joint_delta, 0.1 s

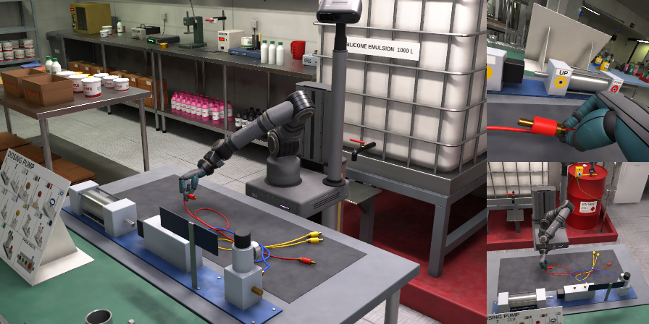R joints -69 43 -85 136 -48 -35 115, 507 -43 945, 44 28 -85, 76 -62 18, 0, tips 8 39 103, 15 38 104, 5 38 53. Torso joints 529. Base. Camera 1543 1315 1696, -65 -68 -34, -72 70 -2

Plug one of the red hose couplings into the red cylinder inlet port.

R478482511479484664589500t506506498i501495498m500500500 B500500500
